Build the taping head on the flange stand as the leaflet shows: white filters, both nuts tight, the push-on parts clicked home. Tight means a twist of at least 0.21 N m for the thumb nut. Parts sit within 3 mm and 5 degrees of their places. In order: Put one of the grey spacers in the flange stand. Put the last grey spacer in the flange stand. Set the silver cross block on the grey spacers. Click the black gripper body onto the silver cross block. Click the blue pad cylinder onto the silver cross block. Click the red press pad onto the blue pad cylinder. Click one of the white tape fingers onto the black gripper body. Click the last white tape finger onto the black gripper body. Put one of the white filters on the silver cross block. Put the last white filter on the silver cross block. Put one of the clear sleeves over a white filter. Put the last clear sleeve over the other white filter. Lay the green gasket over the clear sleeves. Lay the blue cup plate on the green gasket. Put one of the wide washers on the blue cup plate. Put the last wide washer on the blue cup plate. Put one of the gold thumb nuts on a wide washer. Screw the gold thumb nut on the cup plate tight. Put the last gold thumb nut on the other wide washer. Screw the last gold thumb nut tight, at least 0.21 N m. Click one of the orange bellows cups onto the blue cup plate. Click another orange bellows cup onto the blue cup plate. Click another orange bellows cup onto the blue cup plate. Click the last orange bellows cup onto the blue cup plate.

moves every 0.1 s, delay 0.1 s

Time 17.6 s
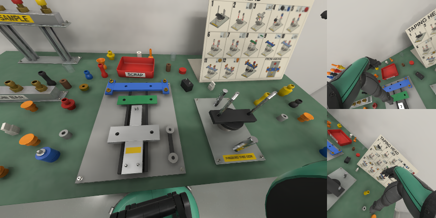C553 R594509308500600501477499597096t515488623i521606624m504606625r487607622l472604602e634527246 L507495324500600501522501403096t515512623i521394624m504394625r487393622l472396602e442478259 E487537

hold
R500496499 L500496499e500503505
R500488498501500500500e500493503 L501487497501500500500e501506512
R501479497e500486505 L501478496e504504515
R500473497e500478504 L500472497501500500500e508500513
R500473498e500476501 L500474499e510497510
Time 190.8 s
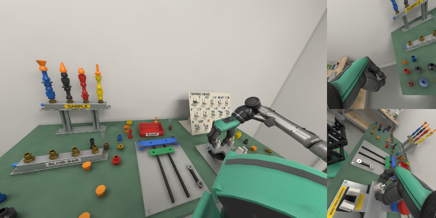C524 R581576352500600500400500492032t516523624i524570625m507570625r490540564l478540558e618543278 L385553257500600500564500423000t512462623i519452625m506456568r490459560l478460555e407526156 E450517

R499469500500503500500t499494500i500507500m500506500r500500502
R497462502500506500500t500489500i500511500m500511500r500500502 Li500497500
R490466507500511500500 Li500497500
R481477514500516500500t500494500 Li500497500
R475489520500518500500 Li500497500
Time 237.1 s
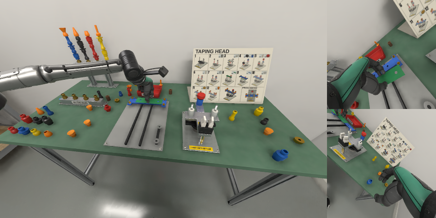C541 R607548277500600500493500600042t515518624i523575625m507575625r490540566l479539559e619527174 L493571358500600500488500401022t514472624i524436625m507433625r490459557l478458552e412523292 E507531

L543469478r500499499l500500499e526481510
L544471478
L545473477
L546476476
L546477476e537483506
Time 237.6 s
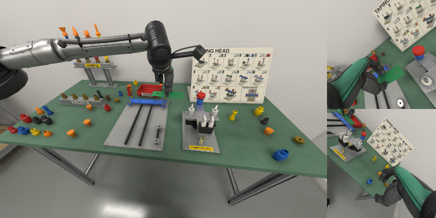C541 R607547277500600500493500600042t515518624i523575625m507575625r490540566l479539559e619527174 L514558347500600500488500401022t514472624i524436625m507433625r490458556l478458551e428514297 E507531

L547480476e541482504
L548483476500499500500
L548491475
L545499477
L532509484
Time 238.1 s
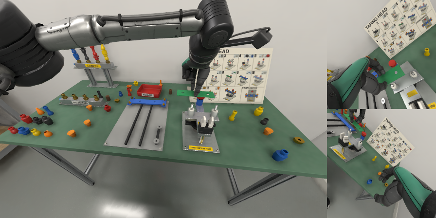C541 R607548277500600500493500600042t515518624i523575625m507575625r490540566l479539559e619527175 L541552333500600500489500401022t514472624i524436625m507433625r490458556l478458551e450509298 E507531

L517515491
L505512497
hold
hold
L500499499
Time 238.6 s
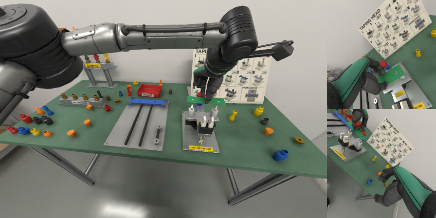C541 R607548277500600500493500600042t515518624i523575625m507575625r490540566l479539559e619527174 L543556332500600500489500401022t514472624i524436625m507433625r490458556l478458551e455511299 E507531

hold
hold
L500501500
L501503500501499500500
L501505500
L501506500501499500500
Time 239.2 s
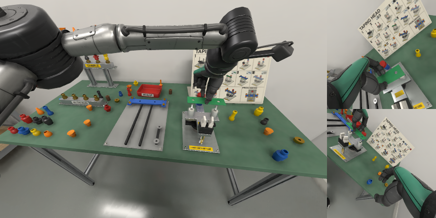C541 R607548277500600500493500600042t515518624i523575625m507575625r490540566l479539559e619527174 L544557332500600500490500401022t514472624i524436625m507433625r490458556l478458551e455511299 E507531

L501506500e500498499
L500505500501499499500
L500505500
L500505500
L500506500
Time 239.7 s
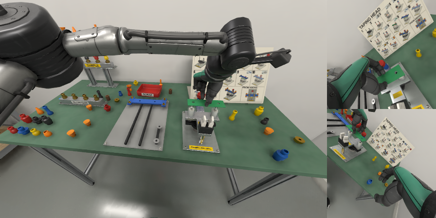C541 R607547277500600500493500600042t515518624i523575625m507575625r490540566l479539559e619527174 L544560332501600502491502400022t514472624i524436625m507433625r490458556l478458551e455511299 E507531

L500505500
L500505500
L500498500
hold
hold
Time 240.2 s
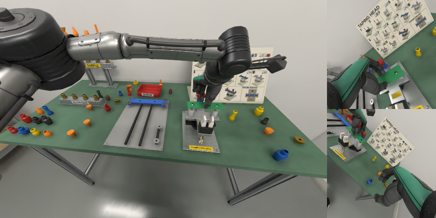C541 R607547277500600500493500600042t515518624i523575625m507575625r490540566l479539559e619527174 L544561332501600502491502400022t514472624i524436625m507433625r490458556l478458551e455511299 E507531

L500500499
hold
hold
L500496500
L500493500
L500490500
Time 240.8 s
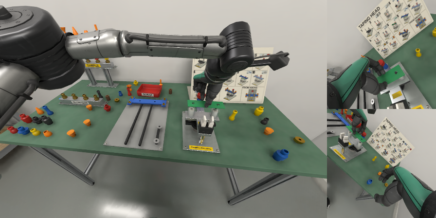C541 R607547277500600500493500600042t515518624i523575625m507575625r490540566l479539559e619527174 L544559332501600502491502400022t514472624i524436625m507433625r490458556l478458551e455511299 E507531

L500491500500500501500
L500494500
hold
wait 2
L499501500
L499503500500500499500
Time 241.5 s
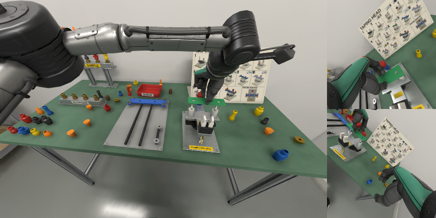C541 R607547277500600500493500600042t515518624i523575625m507575625r490540566l479539559e619527174 L544557332500600502491502400022t514472624i524436625m507433625r490458556l478458551e456510299 E507531

L499505500
L499506501499500499500
L499506501
L499505500
L500505500
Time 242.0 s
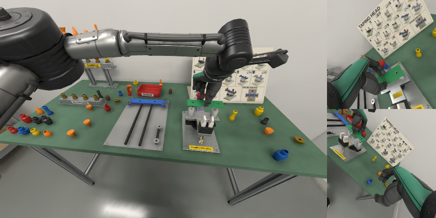C541 R607547277500600500493500600042t515518624i523575625m507575625r490540566l479539559e619527174 L544561332501600501491501400022t514472624i524436625m507433625r490458556l478458551e455512299 E507531

L500505500
L500505499
L500505499
L500506500
L500506500
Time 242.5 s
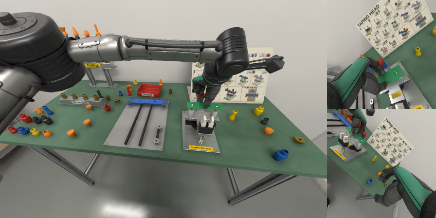C541 R607547277500600500493500600042t515518624i523575625m507575625r490540566l479539559e619527174 L544564332501600501491501400022t514472624i524436625m507433625r490458556l478458551e455513300 E507531

L500506500
L500505500
L500505499
L500505499
L500505500
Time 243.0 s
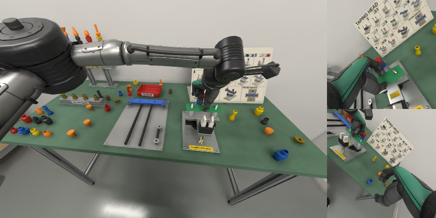C541 R607547277500600500493500600042t515518624i523575625m507575625r490540566l479539559e619527174 L544567332501600501491501400022t514472624i524436625m507433625r490458556l478458551e455514300 E507531

L500506500
L499504500
L500499500
hold
L500500500
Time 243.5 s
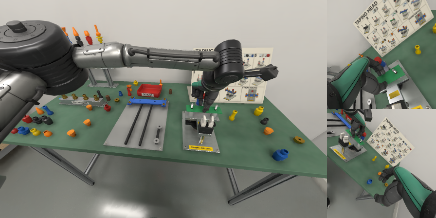C541 R607548277500600500493500600042t515518624i523575625m507575625r490540566l479539559e619527174 L544567332501600501491501400022t514472624i524436625m507433625r490458556l478458551e455515300 E507531

hold
hold
hold
L500499500t501492497i499503499r500499500
Lt501497499i500498500m500501499r500501502l501501502
Lt501506500i500493500m500495500r500501506l501502505
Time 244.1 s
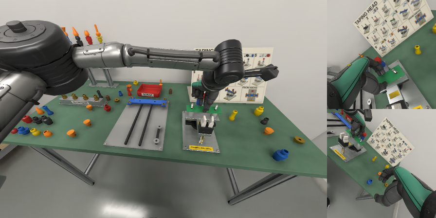C541 R607547277500600500493500600042t515518624i523575625m507575625r490540566l479539559e619527174 L544567332501600501491501400023t514472624i523435625m507433625r490458557l478459551e455515300 E507531

Lt501509501i500490501m500493501l501502507
Lt500510501m500493501r500501504l500501506
Lr500500502
Lr500500502
Lr500500502l500500501
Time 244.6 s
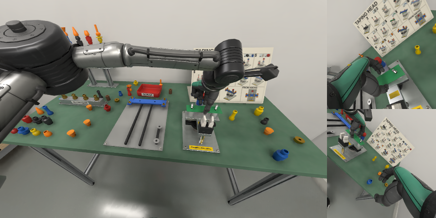C541 R607547277500600500493500600042t515518624i523575625m507575625r490540566l479539559e619527174 L544567332501600501491501400041t515481625i523426626m507425626r490459563l478461559e455515300 E507531

Lr500500502
Lr500500502
L500498500t500501500i500498500m500498500
L500489500t500507500i500492500m500493500
L498478501
L491469507
L482467513
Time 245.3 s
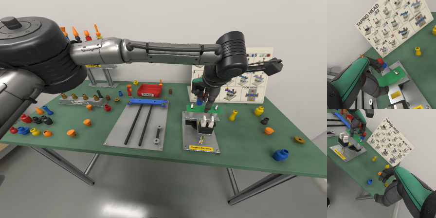C541 R607548277500600500493500600042t515518624i523575625m507575625r490540566l479539559e619527174 L542559333501600501491501400054t515488625i523418626m507418626r490459566l478461559e453512300 E507531

L470480522e473495498
L462496529e466502499
L458509532e464507499
L459515531
L460517530500501501500
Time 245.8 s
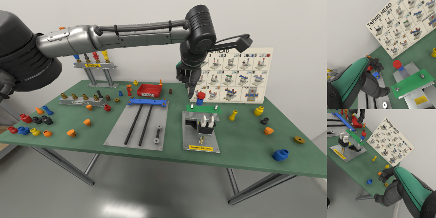C541 R607547277500600500493500600042t515518624i523575625m507575625r490540566l479539559e619527174 L524557347501600501491501400055t515488625i523418626m507418626r490459566l478461559e438514299 E507531

L460519529
L460520529
L460522529e475512495
L461522530e479511495
L462523529500500500500e481512495
